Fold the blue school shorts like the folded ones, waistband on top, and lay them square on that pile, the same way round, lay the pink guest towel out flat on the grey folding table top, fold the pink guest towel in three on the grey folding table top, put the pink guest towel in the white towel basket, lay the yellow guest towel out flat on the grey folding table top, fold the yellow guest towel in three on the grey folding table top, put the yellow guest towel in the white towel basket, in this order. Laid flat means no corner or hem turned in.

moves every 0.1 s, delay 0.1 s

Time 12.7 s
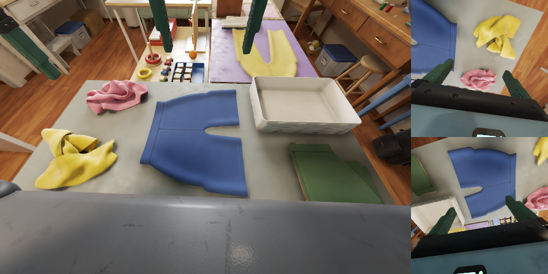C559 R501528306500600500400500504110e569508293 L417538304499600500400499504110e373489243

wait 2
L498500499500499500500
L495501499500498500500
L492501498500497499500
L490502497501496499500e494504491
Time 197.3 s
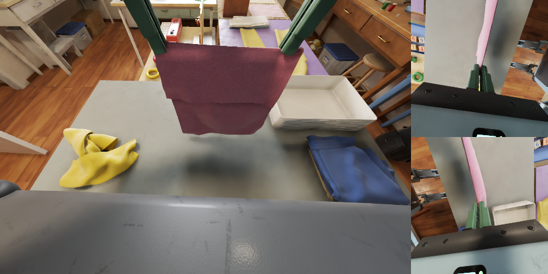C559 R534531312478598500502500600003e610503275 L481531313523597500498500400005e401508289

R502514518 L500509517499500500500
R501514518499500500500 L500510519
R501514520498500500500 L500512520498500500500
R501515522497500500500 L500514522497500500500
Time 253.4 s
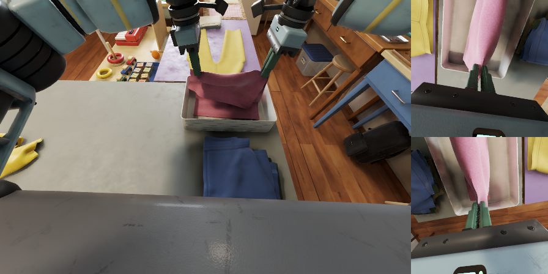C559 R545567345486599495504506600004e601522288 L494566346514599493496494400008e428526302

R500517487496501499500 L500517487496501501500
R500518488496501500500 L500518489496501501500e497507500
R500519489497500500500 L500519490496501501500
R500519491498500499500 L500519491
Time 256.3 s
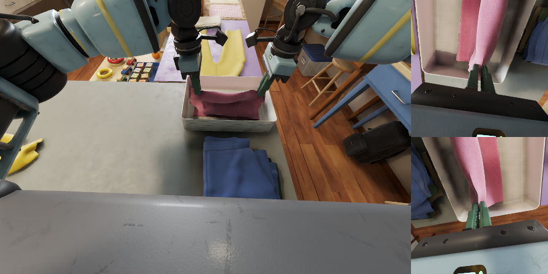C559 R545578339489599497505504600004e606527286 L494577342511599495495496400008e423532302

R501486522503499500500 L501485521503500500500e511488500
R501493524503500500500 L500494523502500499500
R501501527502500500500 L500502526502499500500
R500507528 L501508528
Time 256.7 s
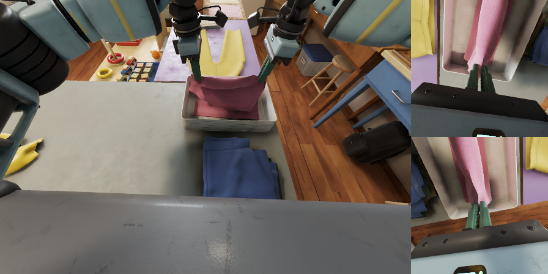C559 R546572349488599500505500600004e601524288 L494572351512599499496500400007e428527302

R501512524 L501511525
R501514520501500499500 L500513520
R501516515 L500516515501500501500
R500518513501500498500 L500519513501500502500
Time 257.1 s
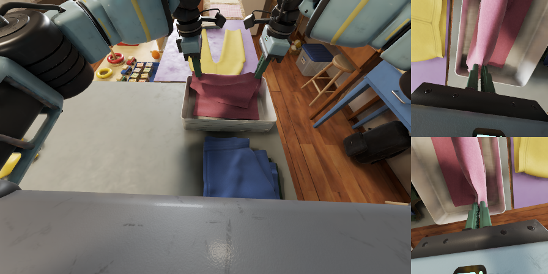C559 R546577359489599500504500600004e593527292 L494577361511599499496500400007e437530303

R500521511 L500521511
R501523508500500499500 L500522508501500501500
R501522506500500499500 L500522506501500502500
R500519504 L501519504
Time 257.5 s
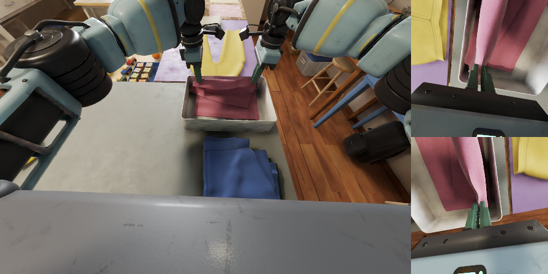C559 R546587363491600500504500600004e588531294 L494586365509600500496500400007e443534303

R500512502501500499500 L500512502
R500504500
L500500500
hold
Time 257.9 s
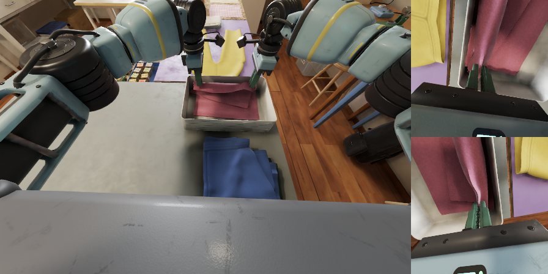C559 R546591364492600501504500600004e587534295 L494590366508600500496500400007e445537303

hold
hold
R500500500500500500518 L500500500500500500515
hold
hold
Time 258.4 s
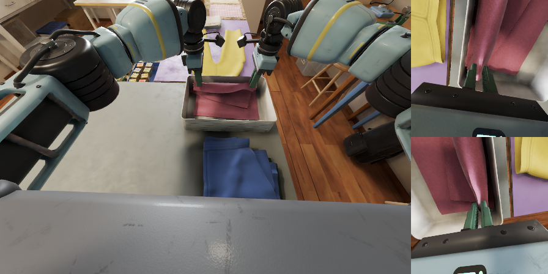C559 R546591364492600501504500600015e587534295 L494590366508600500496500400021e445537303

hold
hold
hold
hold
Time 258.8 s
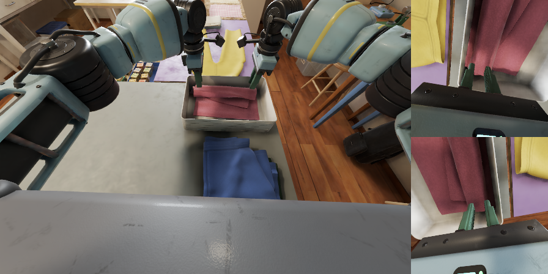C559 R546591364492600501504500600022e587534295 L495590366508600500496500400022e445537303

hold
hold
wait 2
R500491500 L500491500
R500482501 L500482500
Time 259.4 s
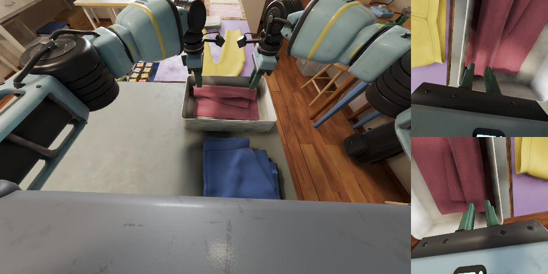C559 R546591364492600501504500600022e587534295 L495590366508600500496500400022e445537303

R499477500 L500477500
R499478499499499501500 L500478500499499500500e504485498
R500481497 L500481497
R500485492 L500484492
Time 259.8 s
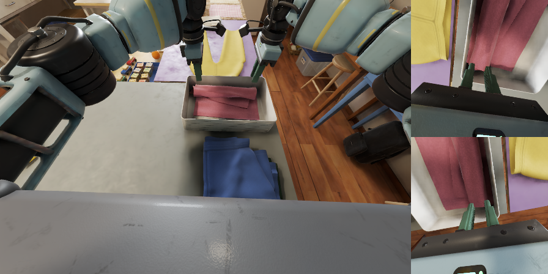C559 R546582364491600500504500600022e586530295 L495581366509600500497500400022e446532302

R500487482 L499488482
R499489473e527488489 L499489472500500499500
R499492470e527490488 L499492468
R499496470 L500496468
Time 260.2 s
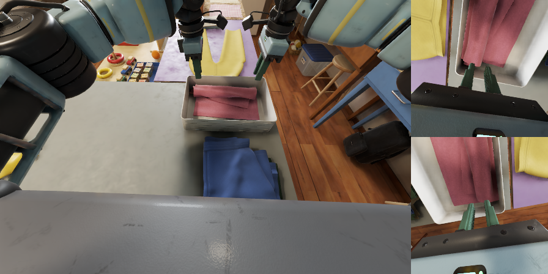C559 R546576356491600500503500600022e593526292 L494575358509600500497500400022e437529303

R500502474 L500502472
R500508477 L499509477
R499513480500499500500 L499513480
R500516482 L500517481499499500500
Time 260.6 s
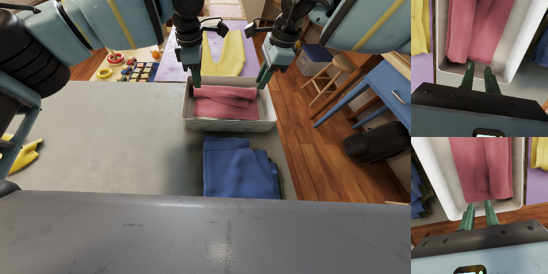C559 R546577345491600500503500600022e603525288 L494576346509600500497501400022e426529302

R500518485 L500518484
R500517488 L500517487e493504499
R500511493 L499511493e495501499
Le499500500
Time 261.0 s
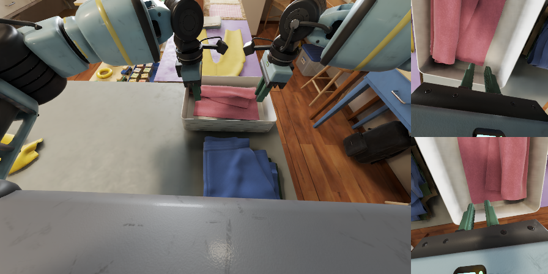C559 R545584338491600500502500600022e607528285 L494584340509600500498500400022e422533302

hold
hold
hold
hold
R501504502500501500518 L499505503500501500518
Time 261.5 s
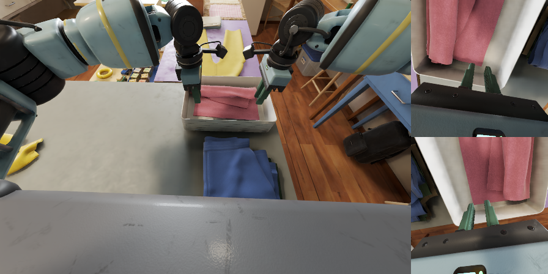C559 R546585338491600500502500600022e608529285 L494585339509600500498500400022e421533301

R503509504 L498511507500502500500
R503514504500502500500 L498515509500502500500
R503515504500503500500 L499515509500503500500
R503516503 L498517507500503500500
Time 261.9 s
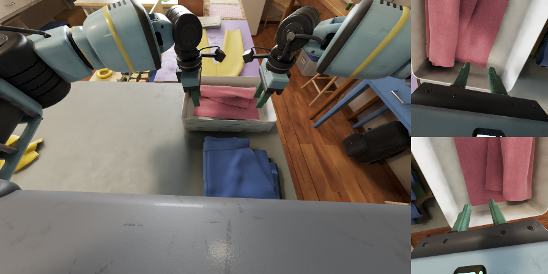C559 R547589339491600500505500600040e608531285 L493589342509600499495500400040e422535302

R502518502500502500500 L498518505
R502519501 L499518504500501500500
R501518500500501500500 L499517502
R501517499 L499515501501501500500
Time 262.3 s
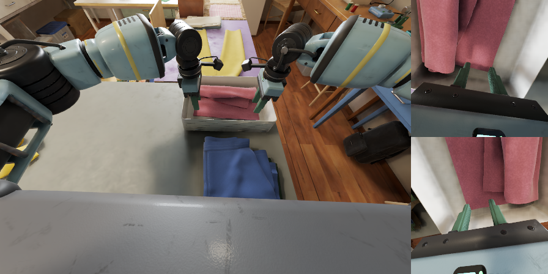C559 R548597340491600500507500600040e608534286 L492597344508600499492499400040e423539302

R500514499 L500513500
R500508500 L500508500
hold
hold
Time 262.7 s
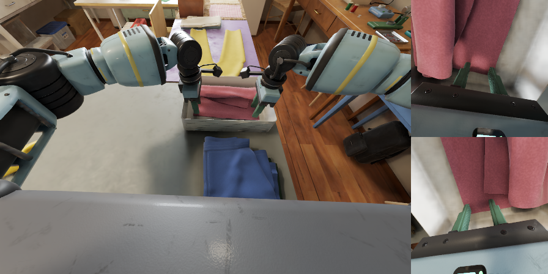C559 R548602340491600500508500600040e607537286 L492601344508600500492500400040e423542302

hold
R500500500
R500502500 L500502500
R500503500 L500503500
R500503500500501500500 L500504500
R499503500 L501503500
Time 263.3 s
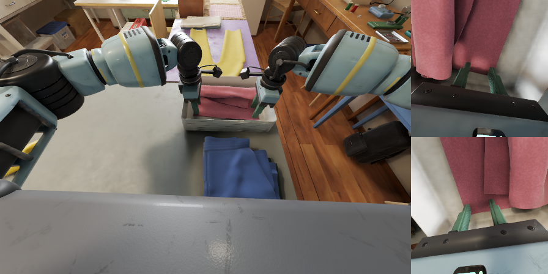C559 R548603340491600500508500600040e607538286 L492602344509600500492500400040e423543302

R499503500 L501503500
R500503500 L500503500
R500503500 L500503500
R500504500 L500503500
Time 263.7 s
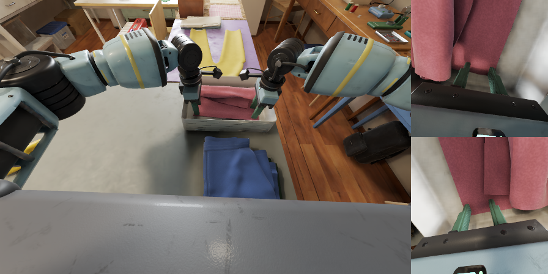C559 R547604340491600501509500600040e607538286 L492603344509600500492500400040e424543302

hold
R500503500
hold
L500503500
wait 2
R500503500500500500490 L500503500499500500490
R500503501500500500490 L500504501499500500490
R500503502500500500490 L500504502500501500490
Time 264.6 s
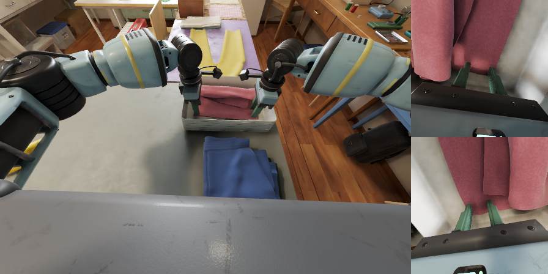C559 R547604340491600501509500600030e607538286 L492603345509600499492500400032e424543302

R500503502499500500490 L500503502500501500490
R500504502499500500490 L500503502500500500490
R500504502500500500490 L500504502500500500490
R500503502500499500494 L500504502500500500490
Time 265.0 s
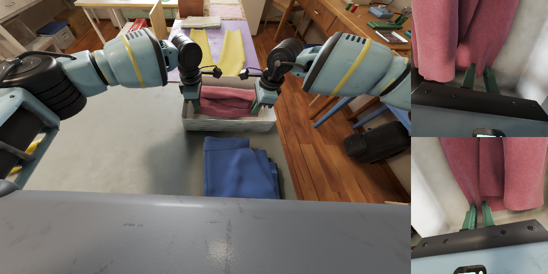C559 R547604341491600501509500600011e607538286 L493603345509600500491500400013e424544302

R501503502500499500495 L500503502499500500495
R501504502 L500504503499500500495
R500504503 L500504503
hold
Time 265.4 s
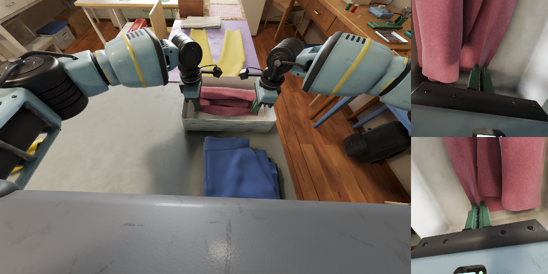C559 R547604341491600501508500600005e607539287 L493603346509600499491500400005e425544302

R500504502499500500490
L499503501500500500490
R500504501500500500500
hold
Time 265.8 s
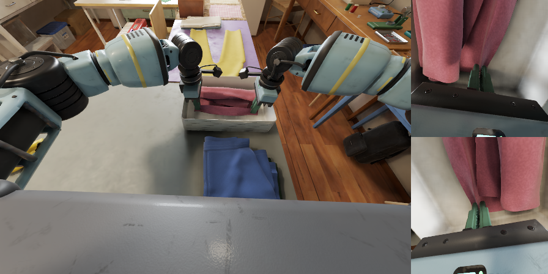C559 R547604342491600500508500600004e606539287 L493603346509600499491500400004e425544302

hold
R501494500 L500494501
R501483500 L499484501500499500500
R500475501 L499476501
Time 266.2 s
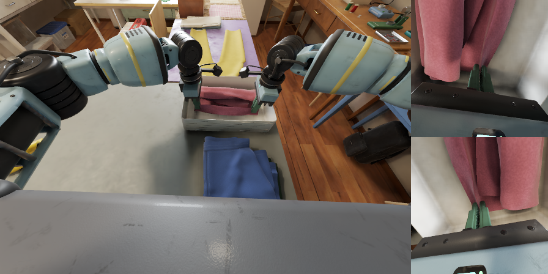C559 R548602342491600501508500600004e606538286 L493601346509600499491500400004e425543302

R500471500500499501500 L500472500
R500469501 L500470500499499499500
R500468501 L500469500
R500467501501500500500 L500467501500500499500
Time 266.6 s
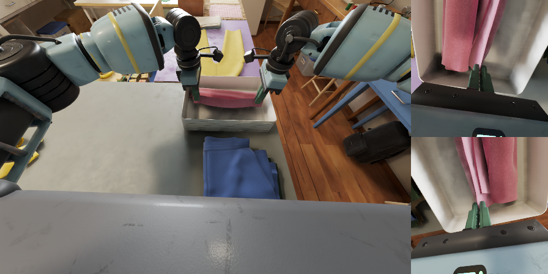C559 R548589342490600501507500600004e607533286 L492589346510599499493500400004e424538302

R500464501502499501500 L500465500501500499500e500480500
R500463502503499501500e501482497 L500463500502499499500e497479498
R500462503503499501500e500481497 L500462501504499499500e496479497
R499460504504499501500e500481496 L499460502504499498500
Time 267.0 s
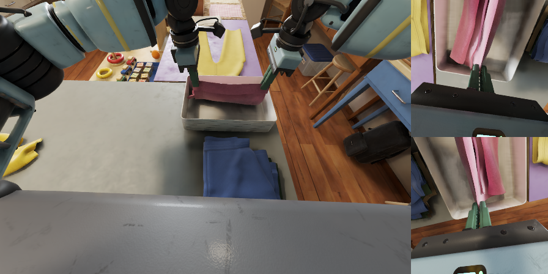C559 R548573342489599504507497600004e607526285 L492573346511599502494503400004e423530302

R499461503504499502500 L499461503504499498500
R499460503505499502500 L499460503504499498500
R500459503505499501500 L500458502504499498500
R499459503505499501500 L500458501505500498500
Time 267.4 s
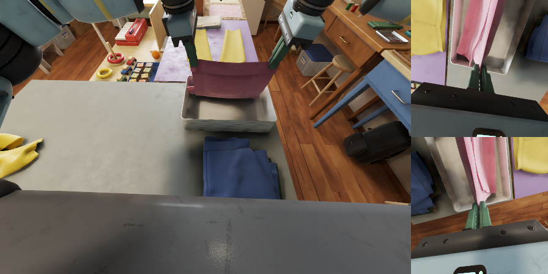C559 R547556344486599510505491599004e607519284 L492556347514599508495509401004e422522300

R499459502505499501500 L500459501505500498500e500477494
R499459500505499501500 L499460500505499499500
R499458499505499501500 L499458499505499499500
R499460498505500501500 L499459497505500499500
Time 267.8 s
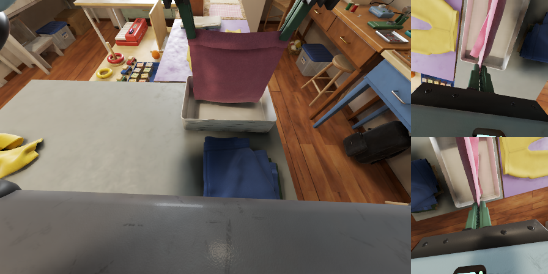C559 R547538344485597517504484599004e606511282 L492538347516598515496516401004e423512298

R499461497505500501500e497481493 L499460497505500498500
R498461495505499501500e496480493 L499461495505500499500
R498462494505499501500e495482494 L499462494505500499500
R498463494505499501500e495483494 L499463493505499499500
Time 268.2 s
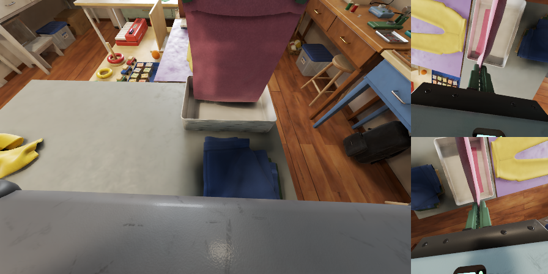C559 R546520342483596523504477597004e604503280 L491520345518596522496523403004e424504295

R498465494505499501500 L498465493504499499500
R498466494504499501500 L498466493504500499500
R499468493504500500500 L498469493504500499500
R498470493504500500500 L499469492504500499500
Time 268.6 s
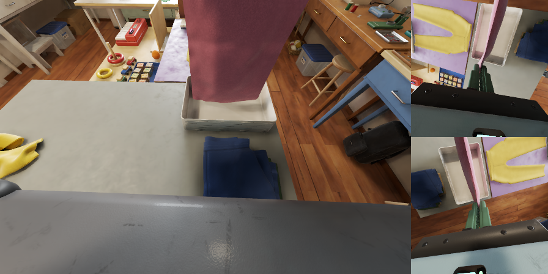C559 R546505340481594529503471596004e601496277 L491505342520594527497528404004e425497292

R498472493504499501500 L499471492504500499500
R499475493503499501500 L499475493504500499500e502485491
R499478494503500500500 L499478494503499499500
R499487497502500500500 L499487496
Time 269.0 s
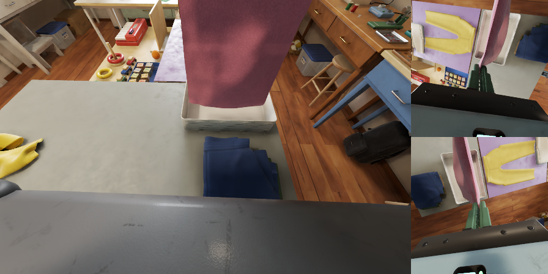C559 R545494336480592533503467594004e599491275 L490493338521592532497533406004e427490288

hold
L500500501
hold
hold
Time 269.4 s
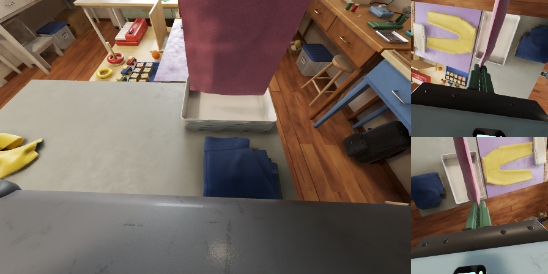C559 R545491336480592534503466594004e598489274 L490491338521592532498534406004e427488286

hold
hold
R500500500
hold
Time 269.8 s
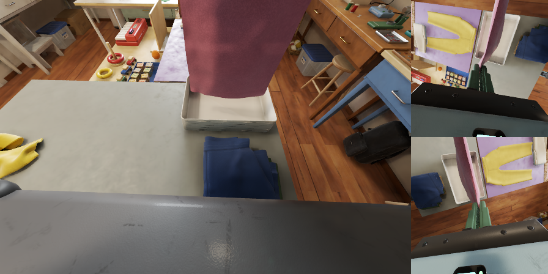C559 R545491336480592534503466594004e598489274 L490491338521592533498534406004e427488287

hold
hold
hold
B501504500
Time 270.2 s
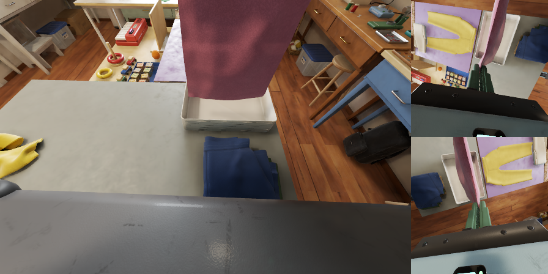C559 R545491336480592534503466594004e598489274 L490491338521592533498534406004e427488287

B503508500
B505513500
B506517501
B507520501
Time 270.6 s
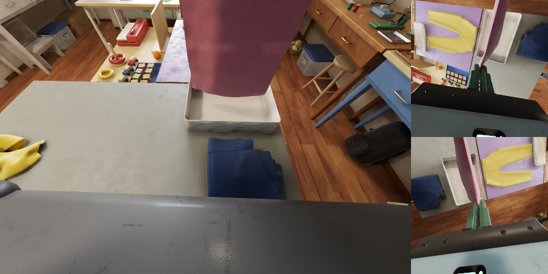C559 R545491336480592534503466594004e599489274 L490491338521592533498534406004e428488286

B508523501
B508527501
B509530501
B511532501
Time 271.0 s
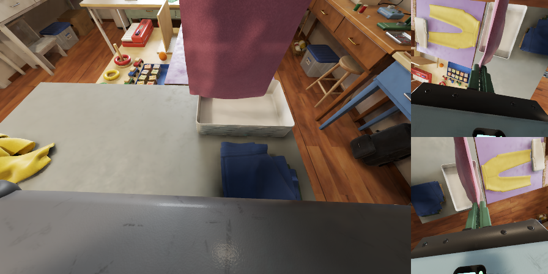C559 R545491336480592534503466594004e599489274 L490491338521592533498534406004e428488286

B512534501
B512536501
B512537501
B512538501
